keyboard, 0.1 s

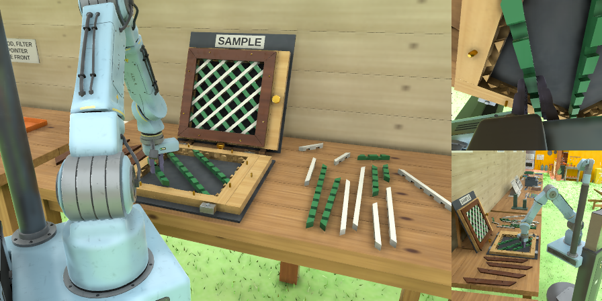R -220 472 1024, 0 100 0, 90 0 43, 15. Base. Camera 524, 0 37 93, 100 0 0

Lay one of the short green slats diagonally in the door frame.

> f2 x15
